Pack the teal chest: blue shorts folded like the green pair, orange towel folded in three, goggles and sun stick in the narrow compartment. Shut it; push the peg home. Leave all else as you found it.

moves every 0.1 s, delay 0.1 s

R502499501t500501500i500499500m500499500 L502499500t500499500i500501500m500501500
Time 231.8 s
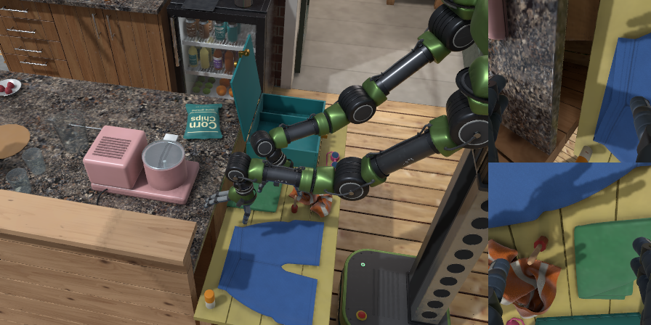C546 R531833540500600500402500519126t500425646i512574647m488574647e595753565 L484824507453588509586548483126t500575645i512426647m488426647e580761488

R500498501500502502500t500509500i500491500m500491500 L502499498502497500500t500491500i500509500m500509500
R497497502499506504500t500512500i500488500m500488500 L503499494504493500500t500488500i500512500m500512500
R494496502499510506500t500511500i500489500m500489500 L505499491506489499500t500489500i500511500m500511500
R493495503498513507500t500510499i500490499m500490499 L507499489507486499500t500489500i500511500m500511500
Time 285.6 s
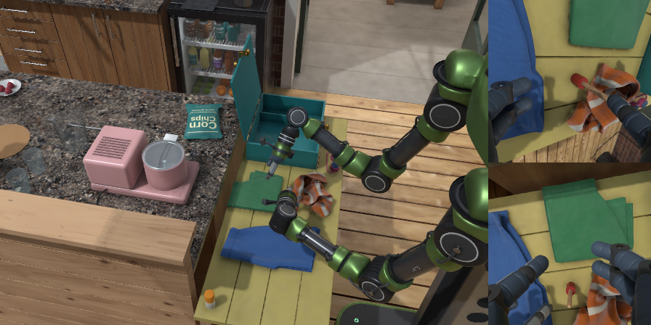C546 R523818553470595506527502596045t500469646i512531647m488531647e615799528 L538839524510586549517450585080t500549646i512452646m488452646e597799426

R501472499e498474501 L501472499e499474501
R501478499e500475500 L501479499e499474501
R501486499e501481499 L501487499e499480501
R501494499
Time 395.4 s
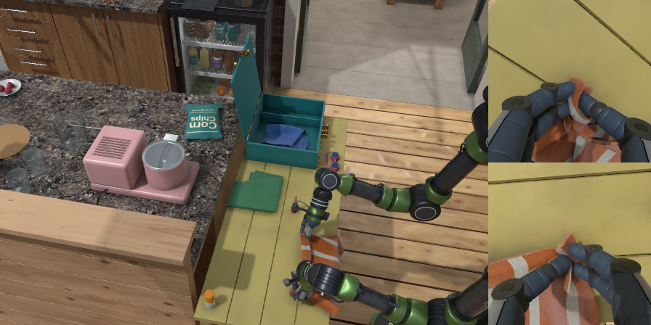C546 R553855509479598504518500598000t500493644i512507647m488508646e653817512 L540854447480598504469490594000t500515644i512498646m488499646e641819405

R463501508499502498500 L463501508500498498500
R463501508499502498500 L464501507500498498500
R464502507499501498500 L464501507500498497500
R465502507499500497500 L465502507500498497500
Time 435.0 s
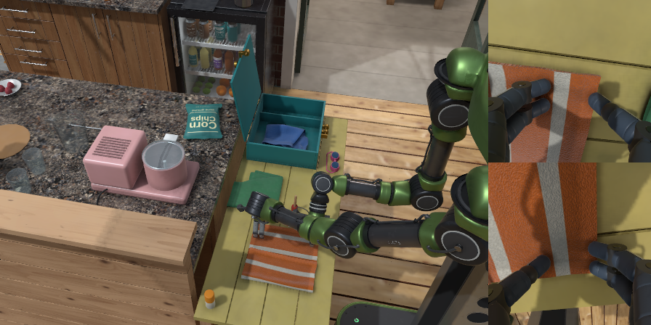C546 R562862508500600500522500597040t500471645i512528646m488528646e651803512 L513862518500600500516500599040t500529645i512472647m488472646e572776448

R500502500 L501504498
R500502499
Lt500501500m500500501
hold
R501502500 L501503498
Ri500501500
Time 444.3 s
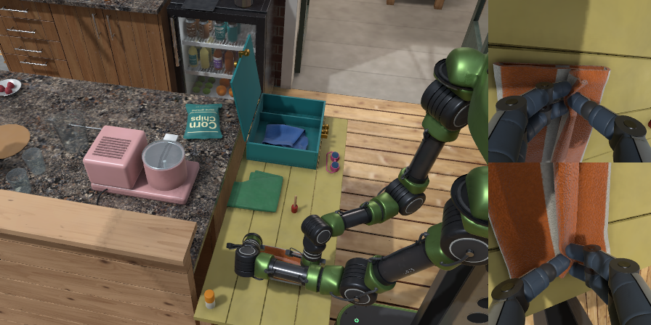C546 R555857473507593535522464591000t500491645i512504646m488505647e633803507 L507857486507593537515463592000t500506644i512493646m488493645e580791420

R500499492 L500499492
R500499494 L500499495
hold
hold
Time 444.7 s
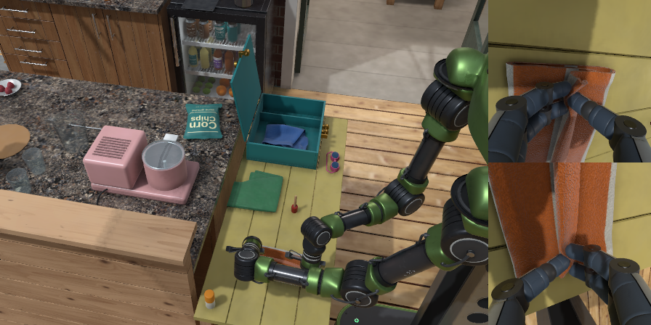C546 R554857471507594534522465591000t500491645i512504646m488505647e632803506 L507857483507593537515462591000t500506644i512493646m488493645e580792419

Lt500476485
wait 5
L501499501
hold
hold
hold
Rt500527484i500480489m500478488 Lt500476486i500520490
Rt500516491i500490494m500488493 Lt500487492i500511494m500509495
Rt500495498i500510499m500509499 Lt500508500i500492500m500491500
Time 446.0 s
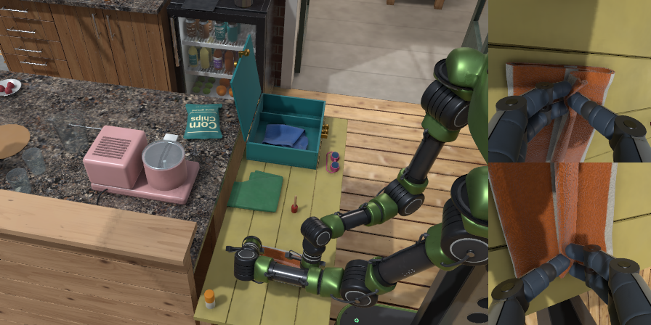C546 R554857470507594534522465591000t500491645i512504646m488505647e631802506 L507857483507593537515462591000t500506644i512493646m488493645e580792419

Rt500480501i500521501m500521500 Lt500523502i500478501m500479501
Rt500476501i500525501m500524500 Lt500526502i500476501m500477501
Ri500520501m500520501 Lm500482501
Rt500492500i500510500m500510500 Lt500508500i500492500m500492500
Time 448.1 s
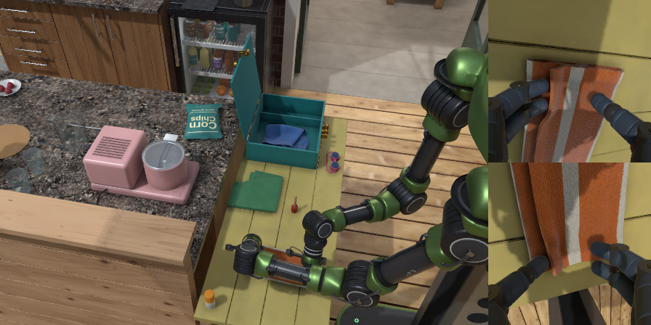C546 R554854467504598521523479595045t500469645i512530647m488530646e634803508 L506854479506596526515473595045t500532645i512470647m488469646e581792419

R499491492493500501500 L499492491495500501500
R499491492493500501500 L499491490495500501500
R499491492493500502500 L499491489495500501500
R499491492493500502500 L498490489495500501500
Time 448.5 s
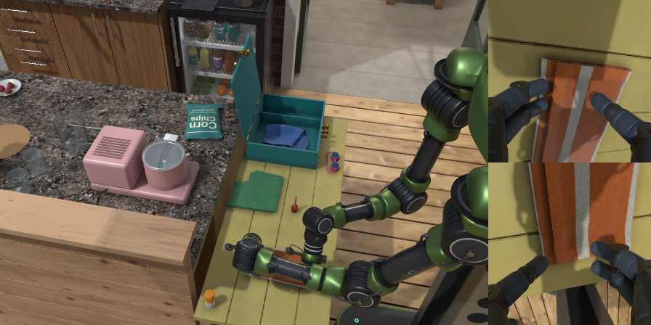C546 R553851464503599512523487597045t500469645i512530647m488530646e635803509 L506852476505598520515479597045t500532645i512470647m488469646e582793419

R499491492494500502500 L498491489495500501500
R499491492494500501500 L498490490495500501500
R499492492495500501500 L498491490495500501500
R499492492495500501500 L498491490496500501500
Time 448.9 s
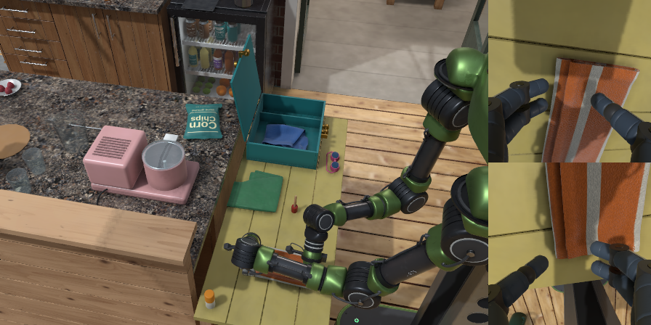C546 R552848461501600505523495597045t500469645i512530647m488530646e635803509 L505849472503599514515485598045t500532645i512470647m488469646e582793419

R499493493495500501500 L498492491496500501500
R500495495 L499494493
hold
hold
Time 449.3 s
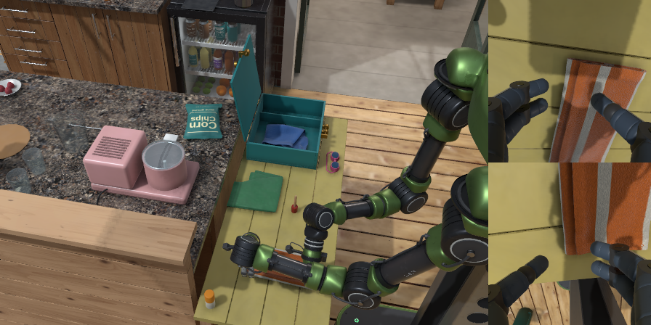C546 R552846459500600500523500597045t500469645i512530647m488530646e635803509 L504846469503599510515489598045t500532645i512470647m488469646e582793418

hold
R498499503t500496500i500505500m500504500 L497493495500498502500t500504500i500495500m500496500
R495500506t500495500m500505500 L492486490499495503500t500509500i500491500m500492500
R493500509t500496500m500504500 L487480485499492505500t500508500m500492500
R491500510 L484478482499491506500
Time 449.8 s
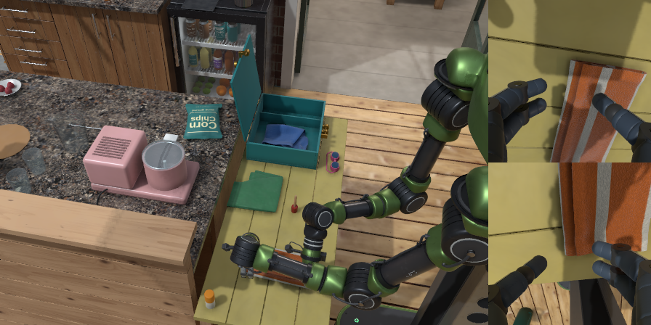C546 R551846460500600500523500597050t500466645i512533647m488533646e635803509 L503845467501599510513490599051t500535645i512466647m488467646e582793418

R490500512 L482479481498490506500
R488501513500501500500 L480481480498490506500
R487501515 L479484479498490507500
R486502516 L478487479498490507500
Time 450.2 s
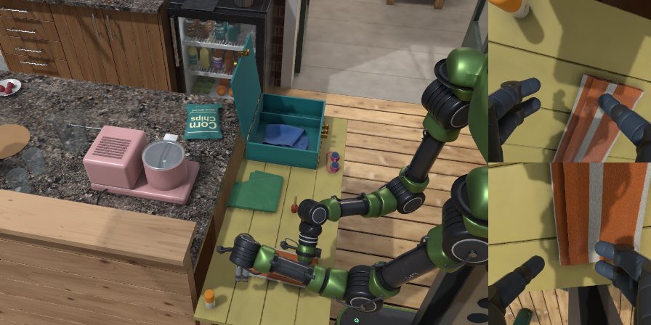C546 R547847463500600500523500597053t500464645i512535647m488534646e633803509 L496838461493599508502492600061t500540645i512461647m488462646e582794416

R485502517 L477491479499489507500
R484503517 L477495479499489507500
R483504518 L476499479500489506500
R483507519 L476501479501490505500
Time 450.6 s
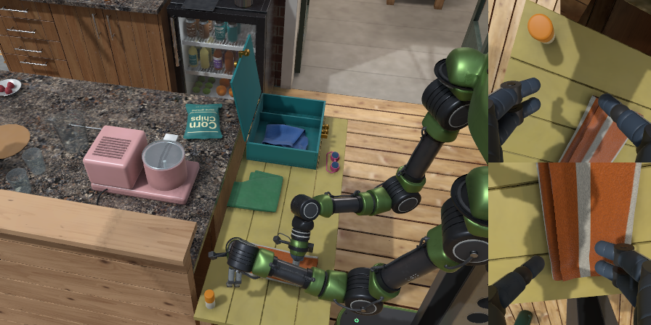C546 R542848469500600499524500597053t500464645i512535647m488534646e629802509 L488834453484599505490494599061t500540645i512461647m488461646e582793414

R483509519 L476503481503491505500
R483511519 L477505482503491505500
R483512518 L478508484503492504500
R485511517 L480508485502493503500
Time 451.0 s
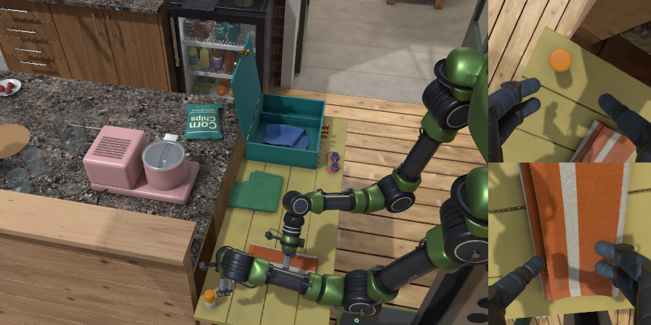C546 R536851475500600500524500597053t500464645i512535647m488534646e625801509 L479835446478597505479490597061t500540645i512461647m488461646e580793412

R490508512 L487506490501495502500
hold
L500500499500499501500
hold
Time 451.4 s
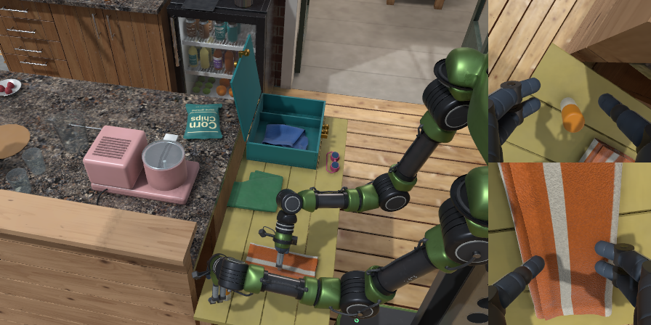C546 R531854480500600500524500597053t500464645i512535647m488534646e621801509 L473838442475597505473488596061t500540645i512461647m488461646e578792411

hold
L506499504500500498500
R501500500500501500500 L511499507499499495500
L515499510498498493500
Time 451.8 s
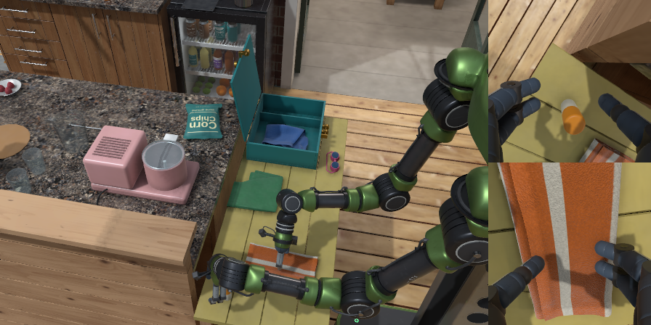C546 R531854480500600500524500597053t500464645i512535647m488534646e621801509 L474838443475597505473488595061t500540645i512461647m488461646e578792411

R502500501 L516499511498498491500
R502501501 L516500512498498490500
R502501501501500501500 L516501511498498490500
R501503500 L515504511498499490500
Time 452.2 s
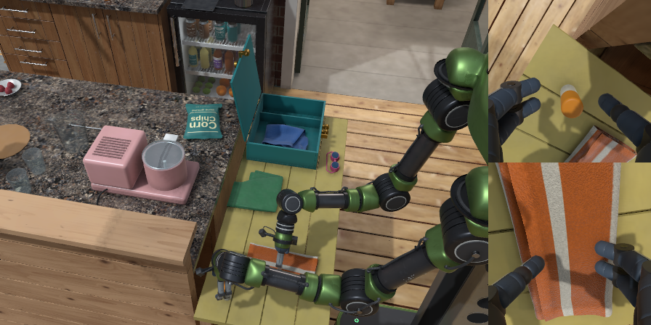C546 R531854480500600500525500597053t500464645i512535647m488534646e621801510 L479838446485599503470493595061t500540645i512461647m488461646e578791413

R501503500 L514507510498499491500
R501505500 L511512507499500492500
R501505500 L508516505499500494500
R501506500 L505518503
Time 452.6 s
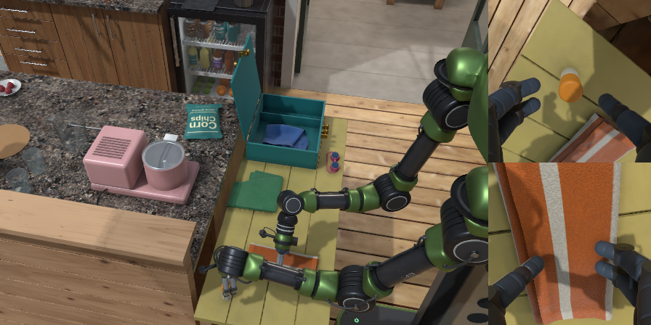C546 R531856480499600501525500597053t500464645i512535647m488534646e622801509 L484841449496600500468498595061t500540645i512461647m488461646e576790414

R501506500 L503518502
R501507500 L502517500
R501506500 L501516500
R501504500 L501510500500500500500
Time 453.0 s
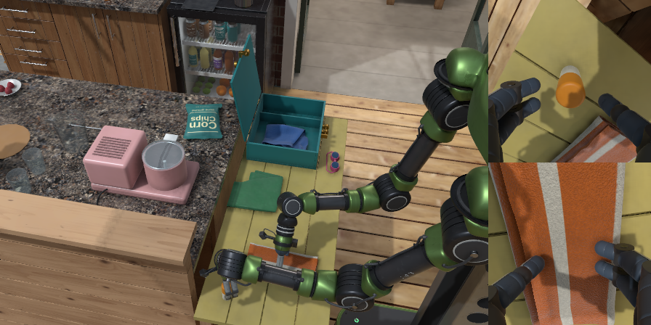C546 R531858480499600501525500597053t500464645i512535647m488534646e622801509 L485847450499600500468500595061t500540645i512461647m488461646e576790415

L501505500
hold
hold
hold
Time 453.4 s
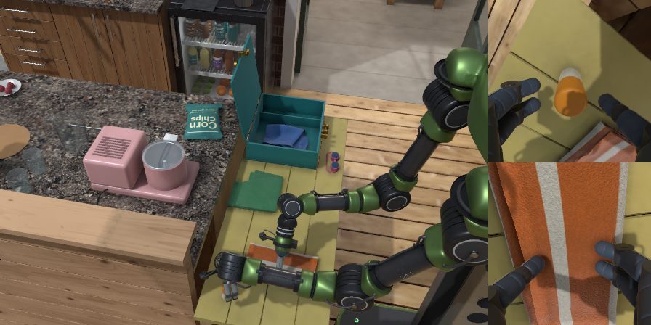C546 R531859480499600501525500597053t500464645i512535647m488534646e622801509 L485850450499600500468500595061t500540645i512461647m488461646e575790415

Lt500495500i500505500m500505500
hold
Lt500495500i500505500m500505500
Lt500495500i500505500m500505500
Lt500495500i500505500m500505500
Lt500495500i500505500m500505500
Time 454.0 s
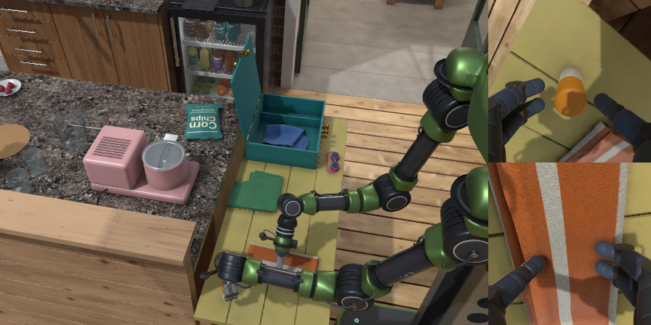C546 R531859480499600501525500597053t500464645i512535647m488534646e622801509 L485850450499600500468500595051t500534645i512466647m488467646e575790415

Lt500495500i500505500m500505500
Lt500495500i500505500m500505500
Lt500495500i500505500m500505500
Lt500495500i500505500m500505500
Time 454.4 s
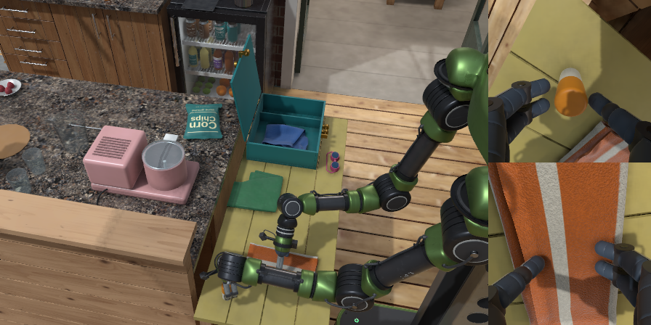C546 R531859480499600501525500597053t500464645i512535647m488534646e622801509 L485850450499600500468500595039t500528645i512472647m488472646e575790415

Lt500495500i500505500m500505500
Lt500495500i500505500m500505500
Lt500495500i500505500m500505500
Lt500501500i500501500m500505500
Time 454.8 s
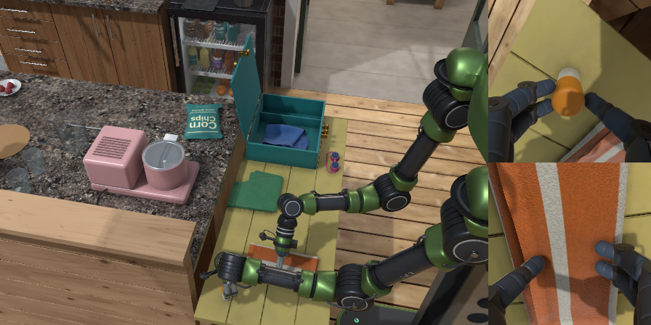C546 R531859480499600501525500597053t500464645i512535647m488534646e622801509 L485850450499600500468500595028t500523645i512477647m488478646e575790415

Lt500499500i500502500m500501500
Lt500493498i500506498m500504499
Lt500486496i500509497m500506498
Lt500488496
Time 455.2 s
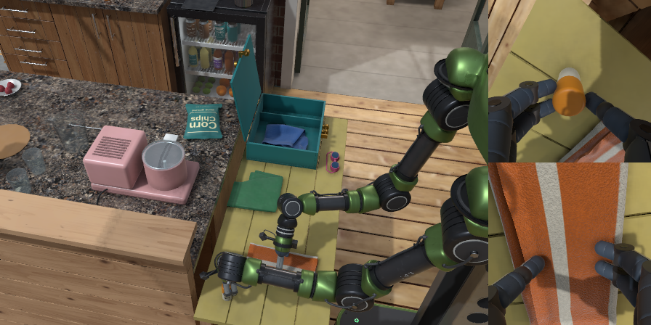C546 R531859480499600501525500597053t500464645i512535647m488534646e622801509 L485850450499600500468500595027t500523646i512478647m488480647e575790415

Lt500488496i500510497m500508497
Lt500489496
hold
hold
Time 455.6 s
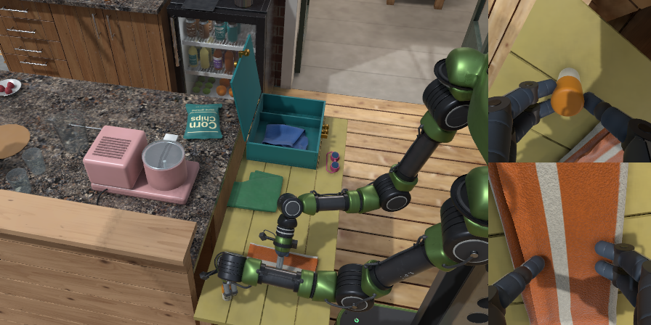C546 R531859480499600501525500597053t500464645i512535647m488534646e622801509 L485850450499600500468500595024t500520645i512478647m488480646e575790415

R501501500
R501502500
R501503500
R501503500
R501503500
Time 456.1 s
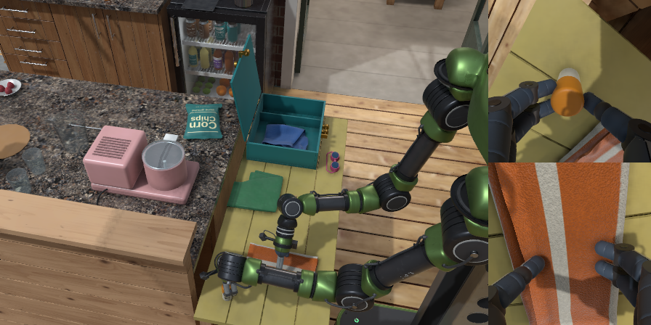C546 R531860480499600501525500597053t500464645i512535647m488535646e622801509 L485850450499600500468500595024t500520645i512478647m488480646e575790415

hold
R501502500
hold
R501502500
hold
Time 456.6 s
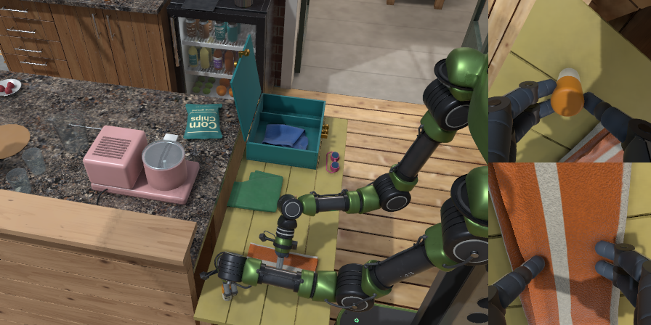C546 R531861480499600501525500597053t500464645i512535647m488535646e622801509 L485850450499600500468500595024t500520645i512478647m488480646e575790415

Rt500499501
R501502500
hold
Rt500499500m500501501
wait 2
Rt500505500i500495500m500495500
hold
Rt500505500m500495500
Rt500505500i500495500m500494500
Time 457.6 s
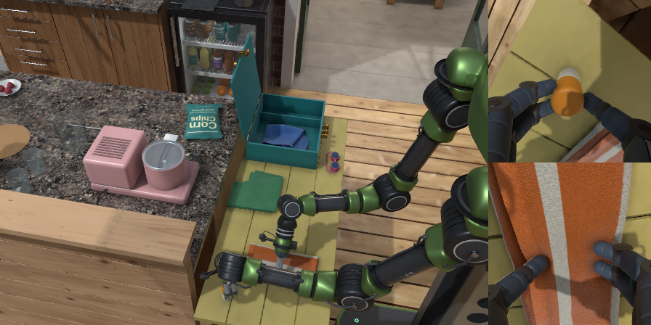C546 R531861480499600501525500597048t500467646i512533647m488533647e622801509 L485850450499600500468500595024t500520645i512478647m488480646e575790415

Rt500505500i500495500
R501503500t500506500i500495500m500494500
Rt500506500i500495500m500494500
R502502500t500506500i500495500m500494500
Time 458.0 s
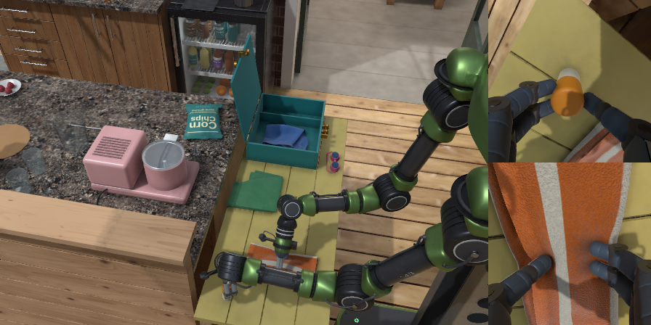C546 R531861480499600501525500597039t500472646i512529647m488528647e622801509 L485850450499600500468500595024t500520645i512478647m488480646e575790415

Rt500506500i500495500m500494500
Rt500506500i500495500m500494500
Rt500506500i500495500m500494500
Rt500506500i500495500m500494500
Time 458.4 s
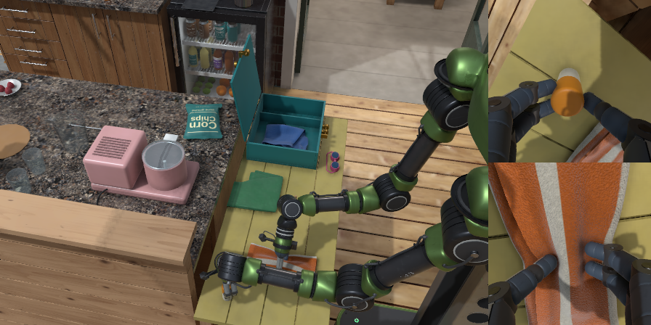C546 R531861480499600501525500597028t500478646i512524647m488523647e622801509 L485850450499600500468500595024t500520645i512478647m488480646e575790415

Rt500506500i500495500m500494500
Rt500506500i500495500m500494500
Rt500507499i500495500m500494499
Rt500507499i500494500m500493499
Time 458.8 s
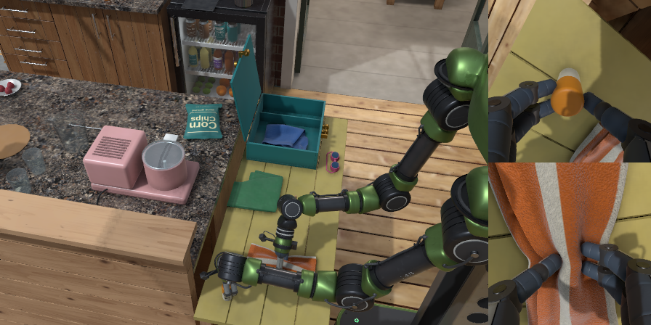C546 R531861480499600501525500597019t500483646i512520647m488518647e622801509 L485850450499600500468500595024t500520645i512478647m488480646e575790415

Rt500502499m500493499
Ri500494499
Ri500493499m500493499 Lt500490497i500511497
Ri500493499
Rm500493499
Ri500498499m500498499
Rt500512495i500490496m500490496
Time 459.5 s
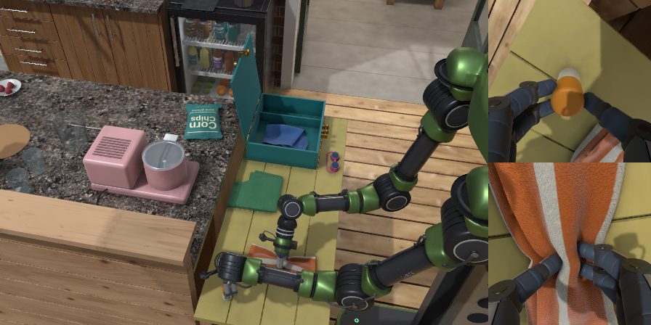C546 R531861480499600501525500597014t500483646i512515647m488513647e622801509 L485850450499600500468500595024t500521645i512478647m488480646e575790415

R501502500t500522489i500483492m500482492
Rt500529484i500477489m500477489
hold
R502502500t500526486i500480491
L501499500
hold
R501502500
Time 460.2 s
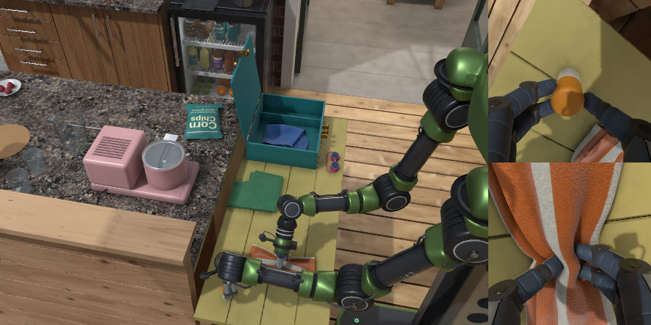C546 R531861480499600501525500597006t500487644i512511645m488511646e622801509 L485850450499600500468500595024t500521645i512478647m488480646e575790415

hold
hold
hold
R502503500
hold
R502502500
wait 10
R501500501 L501497500
R501494501e499491500 L501491500e498490500
R501485500e499482500 L501482500e498481500
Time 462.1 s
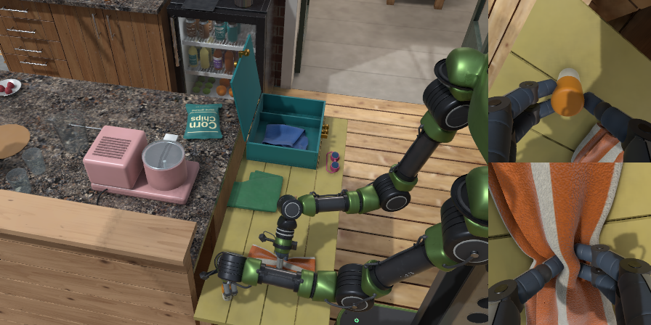C546 R531861480499600501525500597006t500487644i512511645m488511646e622801509 L485850450499600500468500595024t500521645i512478647m488480646e575790415

R502475500e499475500 L501472500e498474500
R502468500e499473500 L501467500e498472500
R502468500e499473500 L502467500e498472500
R501470500e498473500 L501470500e498472500
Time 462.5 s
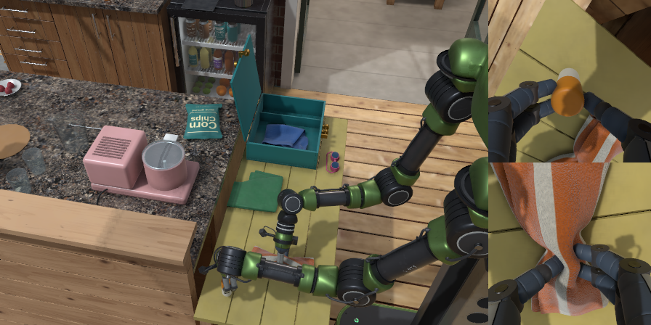C546 R531852480499600501525500597006t500487644i512511645m488511646e622794509 L485840450499600500468500595024t500521645i512478647m488480646e575783415

R501475500e498473500 L501475500e498472501
R500481500e497474500 L501481500e497473501
hold
R501496500
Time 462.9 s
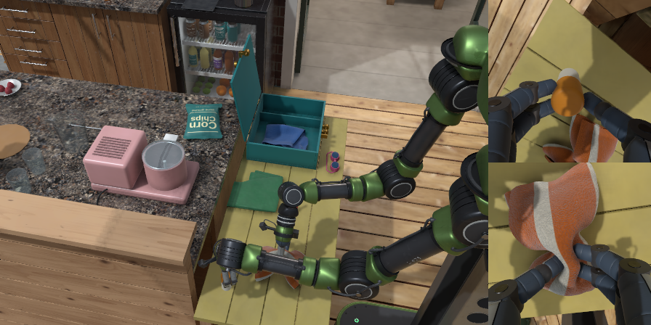C546 R531844480499600501525500597006t500487644i512511645m488511646e622785509 L485832450499600500468500595024t500521645i512478647m488480646e575774415

R501498500499501500500
R501498500
hold
hold
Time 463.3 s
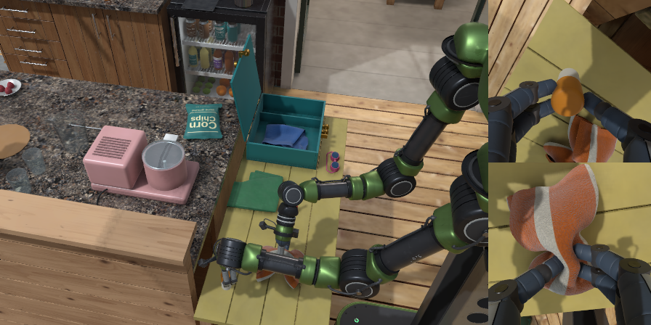C546 R531844480500600500525500597006t500487644i512511645m488511646e622783509 L485832450499600500468500595024t500521645i512478647m488480646e575772415

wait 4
R502491502501500502500
R502483503501500503500
R503476505501500504500
R503474506501500505500
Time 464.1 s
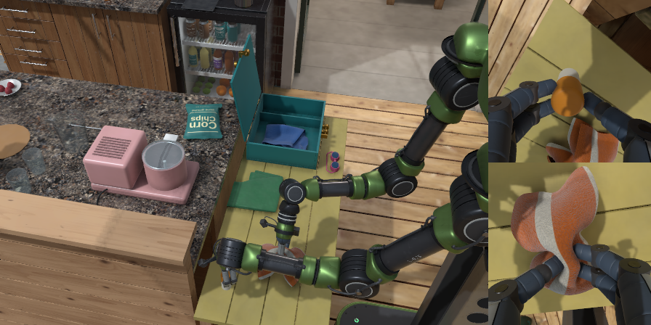C546 R531840481497600501525500597006t500487644i512511645m488511646e623783510 L485832450499600500468500595024t500521645i512478647m488480646e575772415

R504473508501500505500
R504473510501500505500
R504473512501500505500
R504473513501500506500
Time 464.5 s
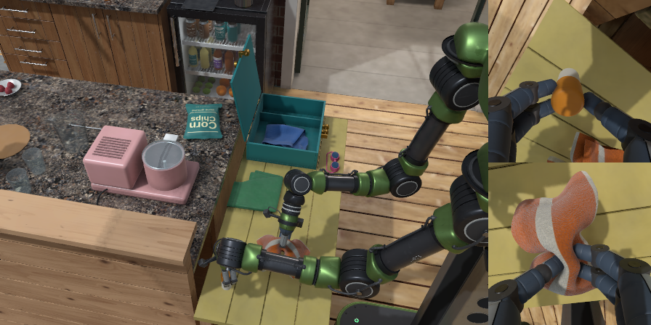C546 R532831484491600502525500597006t500487644i512511645m488511646e627784510 L485832450499600500468500595024t500521645i512478647m488480646e575772415

R504473514502499507500
R505474516502499508500
R506474519502499508500
R507474522502500509500
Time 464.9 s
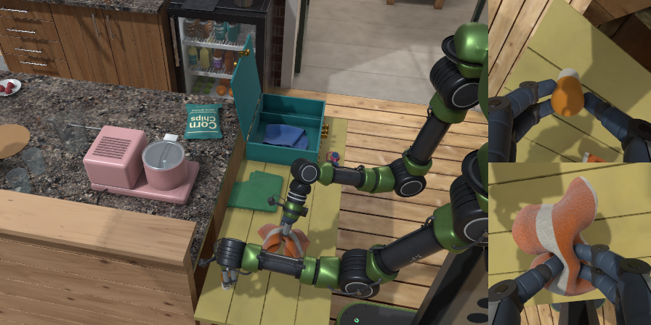C546 R533822489483598504524501597006t500487644i512511645m488511646e631785511 L485832450499600500468500595024t500521645i512478647m488480646e575772415

R507475524502500509500
R508477526502500509500
R508479528502499509500
R508480529502499509500
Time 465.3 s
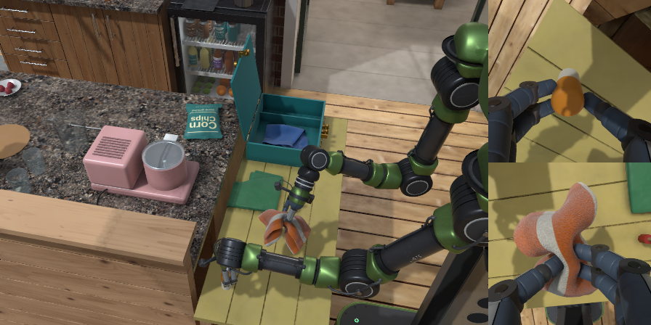C546 R535814497473596505524501597006t500487644i512511645m488510645e637785513 L485832450499600500468500595024t500521645i512478647m488480646e575772415

R508484529503499509500
R508486529502500509500
R508489529502500508500
R507490529502500508500 L501499500
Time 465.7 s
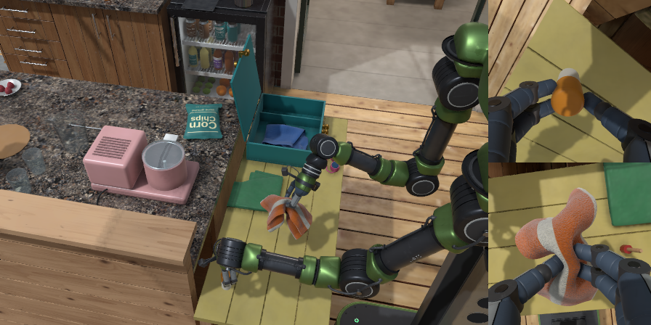C546 R537808508462592507523501597006t500487644i512511645m488510645e643786513 L485832450499600500468500595024t500521645i512478647m488480646e575772415

R507492528502499508500
R507493529502499508500
R507493529502500507500
R507494529502500507500
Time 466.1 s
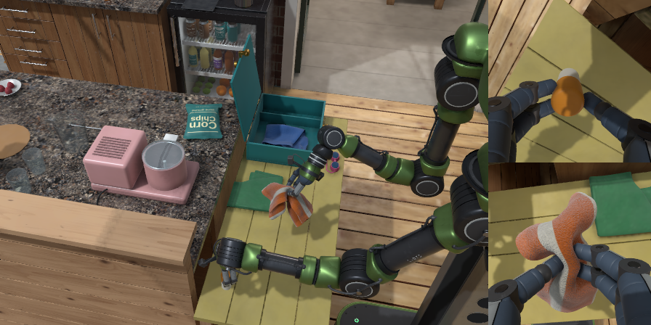C546 R539806518454588509522502598006t500487644i512511645m488510645e648786512 L485832450499600500468500595024t500521645i512478647m488480646e575772415

R507495527502500507500
R507497527502500506500
R507498525502500506500
R506498523502500505500
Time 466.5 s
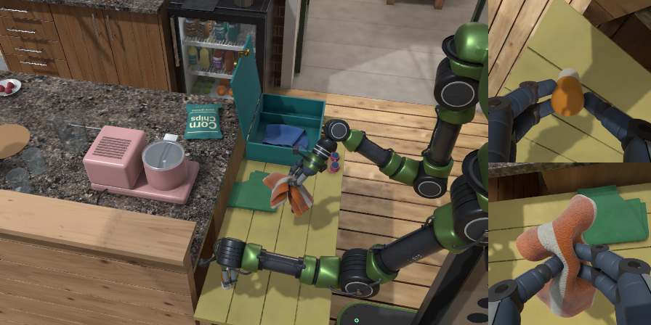C546 R541804528447584510521501598006t500487644i512511645m488510645e651785511 L485832450499600500468500595024t500521645i512478647m488480646e575772415

R504498516501499504500
hold
R501499502501500501500
hold
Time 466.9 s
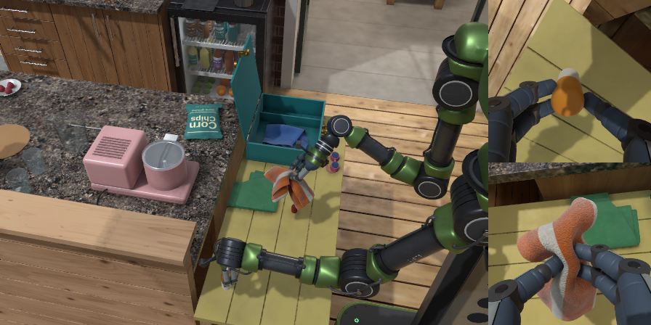C546 R542804533444582511521501598006t500487644i512511645m488510645e651785510 L485832450499600500468500595024t500521645i512478647m488480646e575772415

hold
hold
hold
hold
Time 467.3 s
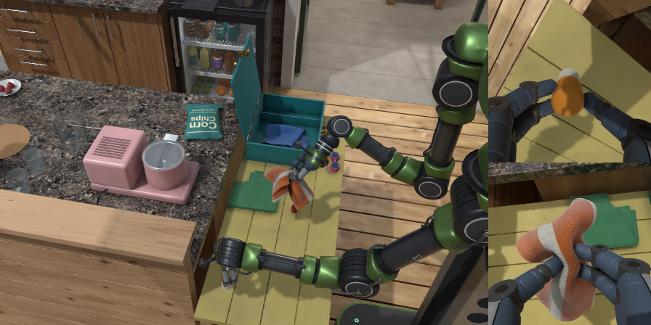C546 R541804533444582512521500598006t500488644i512511645m488510645e651785509 L485832450499600500468500595024t500521645i512478647m488480646e575772415

hold
hold
hold
hold
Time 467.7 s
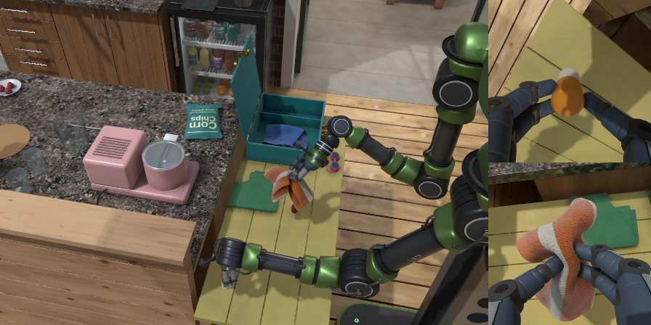C546 R541804533444582512521500598006t500488644i512511645m488510645e651785509 L485832450499600500468500595024t500521645i512478647m488480646e575772415

hold
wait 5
B500496500
B500488500
R502500501 B500478500
